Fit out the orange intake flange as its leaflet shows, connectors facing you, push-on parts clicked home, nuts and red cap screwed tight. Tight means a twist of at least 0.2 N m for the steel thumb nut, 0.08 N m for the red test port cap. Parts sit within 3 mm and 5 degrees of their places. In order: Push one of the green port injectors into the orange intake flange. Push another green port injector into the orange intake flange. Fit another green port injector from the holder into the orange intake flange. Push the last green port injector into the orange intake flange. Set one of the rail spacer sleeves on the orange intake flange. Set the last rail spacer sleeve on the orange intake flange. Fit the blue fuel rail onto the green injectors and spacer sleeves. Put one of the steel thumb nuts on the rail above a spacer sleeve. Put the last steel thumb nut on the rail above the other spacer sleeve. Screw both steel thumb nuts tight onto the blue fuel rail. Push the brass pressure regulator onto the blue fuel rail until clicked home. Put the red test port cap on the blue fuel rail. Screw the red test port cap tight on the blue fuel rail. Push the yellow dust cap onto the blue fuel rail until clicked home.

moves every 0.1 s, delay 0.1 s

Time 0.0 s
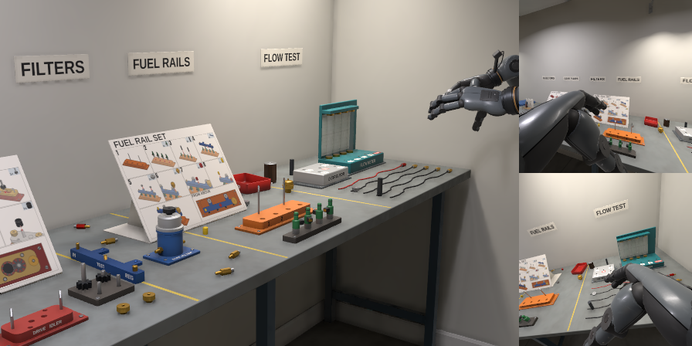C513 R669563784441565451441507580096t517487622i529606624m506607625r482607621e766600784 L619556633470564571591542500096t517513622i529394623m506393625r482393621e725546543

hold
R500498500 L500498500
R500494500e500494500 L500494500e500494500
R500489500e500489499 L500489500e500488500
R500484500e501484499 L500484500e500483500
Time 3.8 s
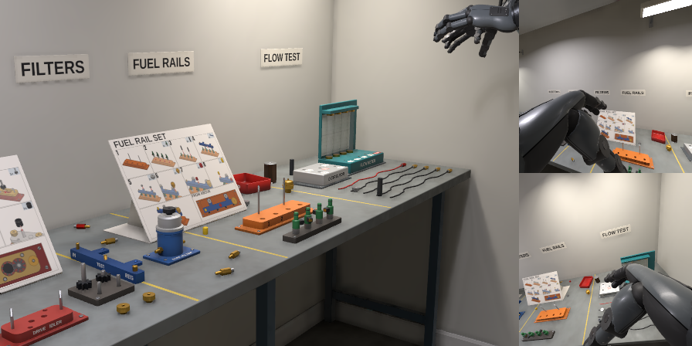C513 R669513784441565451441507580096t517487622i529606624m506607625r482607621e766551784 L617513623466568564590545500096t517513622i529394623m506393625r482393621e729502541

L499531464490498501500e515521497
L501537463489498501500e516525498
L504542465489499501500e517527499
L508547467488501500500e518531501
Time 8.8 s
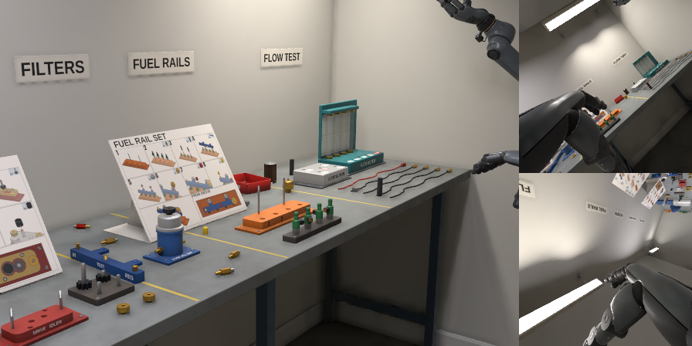C513 R659476795460420545415514449096t517487622i529606623m506607625r482607621e763568769 L645596622464582545552558437096t517513622i529394623m506393625r482393621e759562565

R468562470487492470500e496507492
R470584469484487467500e508503494
R475600470470481469500e520499497
R486604472459481471500
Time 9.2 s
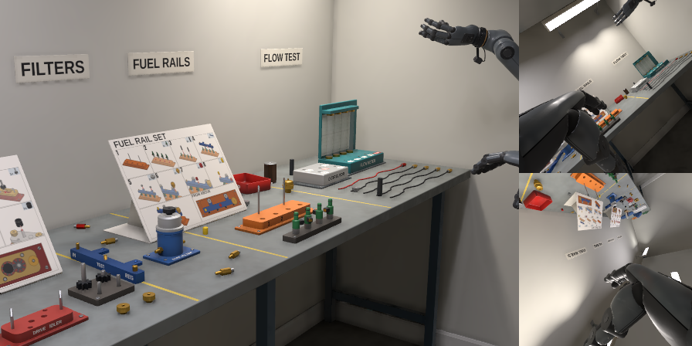C513 R643508782426464556434522428096t517487622i529606623m506607625r482607621e762571765 L645596622464582545552558437096t517513622i529394623m506393625r482393621e759562565

R498600473454485473500e527494500
R508591473453490474500e526492500
R515581471455493474500e524491500
R521570470459495475500e522491500
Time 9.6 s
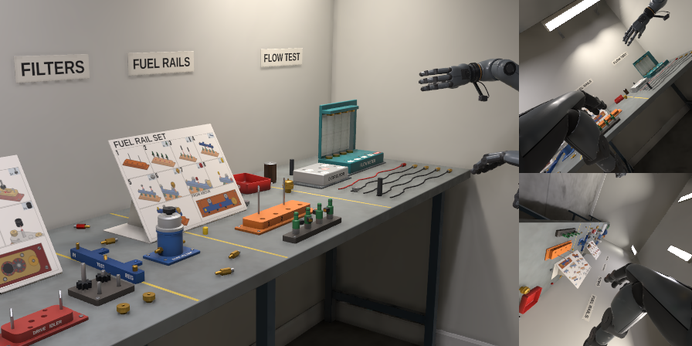C513 R641554769413530539455487411096t517487622i529606623m506607625r482607621e774570763 L645596623464582545552558437096t517513622i529394623m506393625r482393621e759563565

R524560471462497477500e520492500
R525550473465499479500e518492499
R525541475469500480500e516492499
R524533479473501483500e513493499
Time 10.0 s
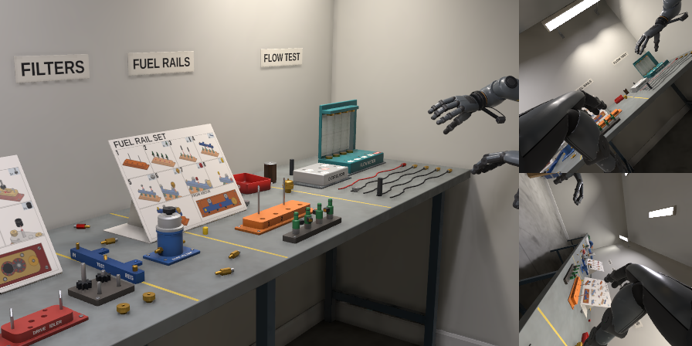C513 R651582754430571504448453428096t517487622i529606623m506607625r482607621e783566762 L645596622464582545552558437096t517513622i529394623m506393625r482393621e759562565

R521525482477501485500e511495499
R517519485481501487500e508495500
R514514488485501490500e506496500
R510510492490501494500e505497500
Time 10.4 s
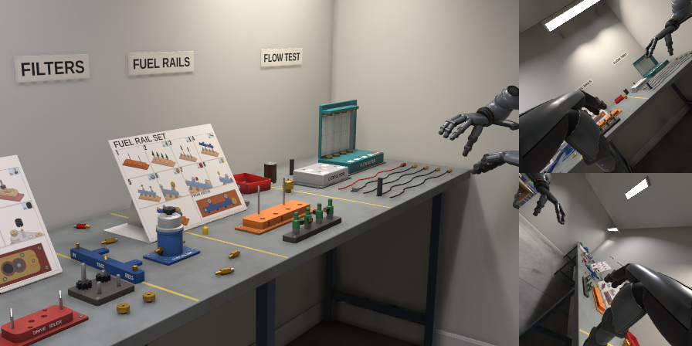C513 R661594744447582477435444449096t517487622i529606623m506607625r482607621e788564761 L645596622464582545552558437096t517513622i529394623m506393625r482393621e759562565

R506506495494500496500
hold
hold
hold
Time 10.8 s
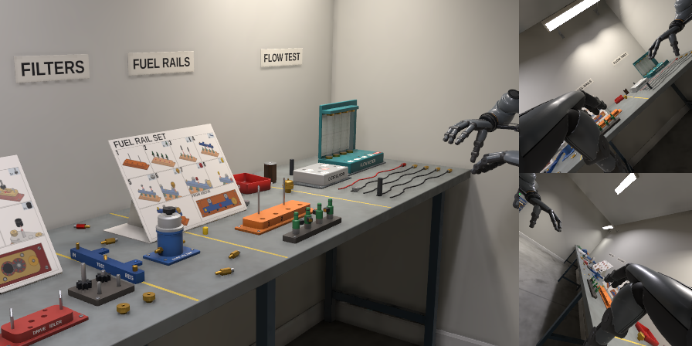C513 R665597741452582469431443455096t517487622i529606623m506607625r482607621e790563761 L645596622464582545552558437096t517513622i529394623m506393625r482393621e759563565

hold
Lr500505501
Lr502527499
Lr505559479
Lr504559453
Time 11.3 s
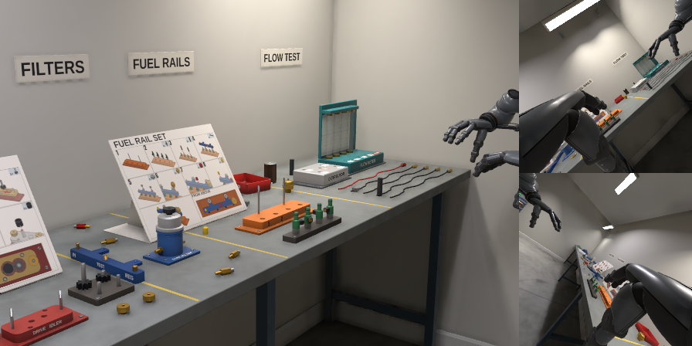C513 R665597741452582469431443455096t517487622i529606623m506607625r482607621e789563761 L645596622464582545552558437096t517513622i529394623m506393625r484411622e759563565

Lr502536449
hold
hold
Lr500500496
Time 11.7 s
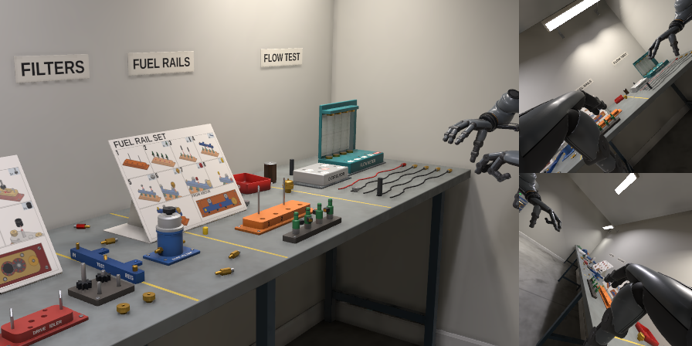C513 R664597741452582469431443455096t517487622i529606623m506607625r482607621e789563761 L645596622464582545552558437096t517513622i529394623m506393625r487460569e759563565

hold
Rr500495501
Rr502473499
Rr505441478
Rr504441453
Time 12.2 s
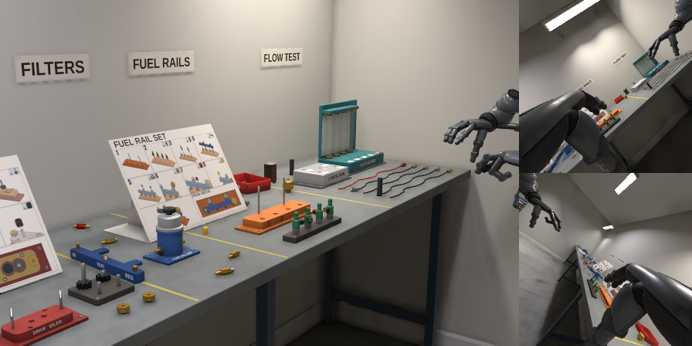C513 R664597741452582469431443455096t517487622i529606623m506607625r483598622e789563761 L645596622464582545552558437096t517513622i529394623m506393625r487460567e759563565

Rr502464448
hold
Rr500499490
Rr500500497
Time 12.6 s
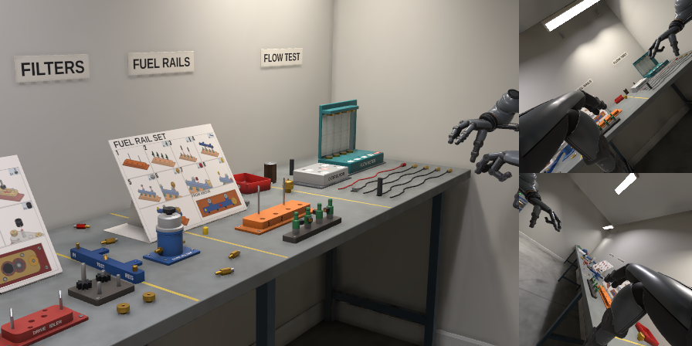C513 R664597741452582469431443455096t517487622i529606623m506607625r487540570e790563761 L645596622464582545552558437096t517513622i529394623m506393625r487460567e759563565

R500501500t500504501i500496501m500496500 L500501500t500496501i500504501m500504500
R500503500t500510502i499491501m500490500 L500504500t500490502i499509501m500510500
R500504500t500511501i499489501m500488500 L500505499499501500500t500489501i499511501m500512500
R500503500t500512501i499488500m500488500 L500503499t500488501i499512500m500512500
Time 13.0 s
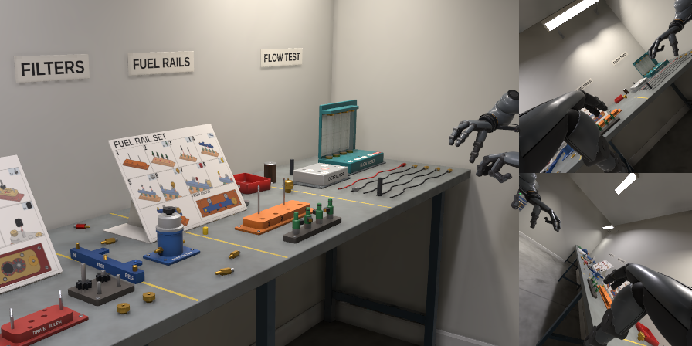C513 R665597741452582469431443455089t517494623i528599625m506600625r487540567e789563761 L645597622464582545552557436090t517506623i528401625m506400625r487460567e759563565

Rt500512500i499488500m500488500 L500501500500500500500t500488500i499512500m500512500
Rt500512500i499489500m500488500 Lt500488500i499511500m500512500
Rt500512500i499488500m500488500 Lt500488500i499512500m500512500
Rt500511500i499488500m500488500 Lt500489500i499512500m500512500
